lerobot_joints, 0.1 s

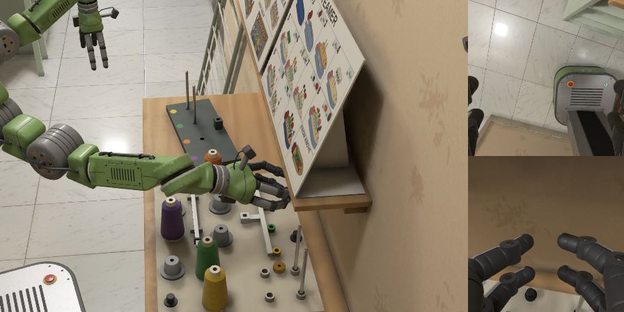R joints 48 8 63 35 69 -66 55, 648 -585 222, 93 -7 -36, -7 -100 -1, 22, tips 18 -19 147, 18 19 147, -18 19 146, -18 -20 146. L joints 18 -33 96 54 71 -160 143, 427 308 127, 0 0 -100, 0 -100 0, 126, tips 18 74 147, 18 -74 147, -18 -74 147, -18 74 147. Torso joints 731. Base. Camera 123 -1537 1144, 31 73 -61, 92 -38 1
{"right_j1.pos": 48.1, "right_j2.pos": 8.0, "right_j3.pos": 62.6, "right_j4.pos": 34.8, "right_j5.pos": 69.2, "right_j6.pos": -66.3, "right_j7.pos": 55.1, "right_grip.pos": 18, "right_thumb_x.pos": 18.4, "right_thumb_y.pos": -19.2, "right_thumb_z.pos": 146.9, "right_index_x.pos": 18.4, "right_index_y.pos": 19.1, "right_index_z.pos": 146.8, "right_middle_x.pos": -18.4, "right_middle_y.pos": 19.3, "right_middle_z.pos": 146.2, "right_ring_x.pos": -18.4, "right_ring_y.pos": -19.8, "right_ring_z.pos": 146.3, "left_j1.pos": 18.0, "left_j2.pos": -33.2, "left_j3.pos": 96.4, "left_j4.pos": 53.9, "left_j5.pos": 70.8, "left_j6.pos": -160.2, "left_j7.pos": 142.8, "left_grip.pos": 100, "left_thumb_x.pos": 18.4, "left_thumb_y.pos": 74.0, "left_thumb_z.pos": 146.6, "left_index_x.pos": 18.4, "left_index_y.pos": -74.1, "left_index_z.pos": 146.5, "left_middle_x.pos": -18.4, "left_middle_y.pos": -74.1, "left_middle_z.pos": 146.5, "left_ring_x.pos": -18.4, "left_ring_y.pos": 74.1, "left_ring_z.pos": 146.5, "t1.pos": 730.5, "forward.pos": 0.0, "left.pos": 0.0, "turn_left.pos": 0.0}

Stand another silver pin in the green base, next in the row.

{"right_j1.pos": 51.4, "right_j2.pos": 15.7, "right_j3.pos": 55.4, "right_j4.pos": 31.0, "right_j5.pos": 73.1, "right_j6.pos": -65.3, "right_j7.pos": 49.0, "right_grip.pos": 18, "right_thumb_x.pos": 18.4, "right_thumb_y.pos": -19.2, "right_thumb_z.pos": 147.0, "right_index_x.pos": 18.4, "right_index_y.pos": 19.0, "right_index_z.pos": 146.8, "right_middle_x.pos": -18.4, "right_middle_y.pos": 19.4, "right_middle_z.pos": 146.2, "right_ring_x.pos": -18.4, "right_ring_y.pos": -19.3, "right_ring_z.pos": 146.3, "left_j1.pos": 17.9, "left_j2.pos": -33.2, "left_j3.pos": 96.4, "left_j4.pos": 53.9, "left_j5.pos": 70.8, "left_j6.pos": -160.2, "left_j7.pos": 142.8, "left_grip.pos": 100, "left_thumb_x.pos": 18.4, "left_thumb_y.pos": 74.0, "left_thumb_z.pos": 146.6, "left_index_x.pos": 18.4, "left_index_y.pos": -74.1, "left_index_z.pos": 146.5, "left_middle_x.pos": -18.4, "left_middle_y.pos": -74.1, "left_middle_z.pos": 146.5, "left_ring_x.pos": -18.4, "left_ring_y.pos": 74.1, "left_ring_z.pos": 146.5, "t1.pos": 730.5, "forward.pos": -0.1, "left.pos": -0.1, "turn_left.pos": 0.0}
